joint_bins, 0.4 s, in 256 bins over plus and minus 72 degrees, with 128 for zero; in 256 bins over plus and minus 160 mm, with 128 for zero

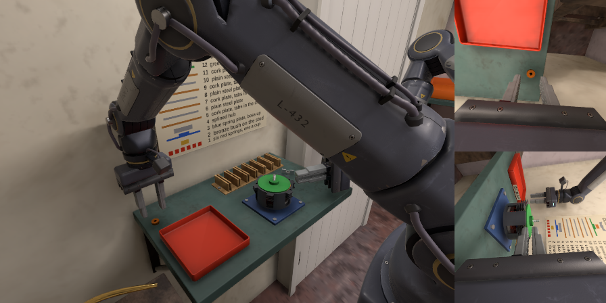R joints 15 66 22 126 120 51 -119, 397 83 76, 36 92 -12, 4 11 99, 6. L joints 27 41 5 77 -26 57 -1, 518 429 46, 0 -1 -100, -15 99 -1, 35. Torso joints 471. Base. Camera 19 495 408, 79 -43 -43, -49 -87 -4

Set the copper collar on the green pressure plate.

128 128 128 128 128 128 128 19 128 128 128 127 128 128 128 81 128 128 128 128
